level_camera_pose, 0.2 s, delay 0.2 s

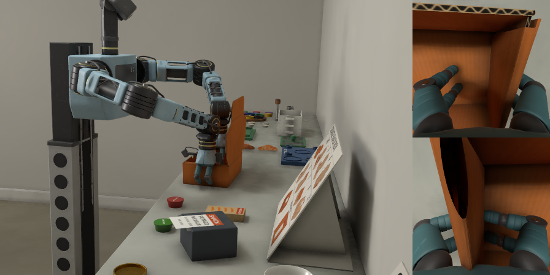R 11 506 1684, -1 100 -5, 26 5 97, 8, tips 19 -14 106, 19 10 104, -19 10 104, -19 -14 105. L 63 483 1893, 3 100 5, 23 -6 97, 74, tips 19 44 131, 19 -47 130, -19 -43 131, -19 44 131. Base. Camera 502, 0 19 98, 100 -2 0
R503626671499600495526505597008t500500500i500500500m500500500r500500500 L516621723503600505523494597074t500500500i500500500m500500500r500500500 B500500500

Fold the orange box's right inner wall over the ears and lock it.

R502630671498600494525506597000t500506496i500495497m500496496r500509494 L515623724502600508524492597059t500501500i500505501m500493500
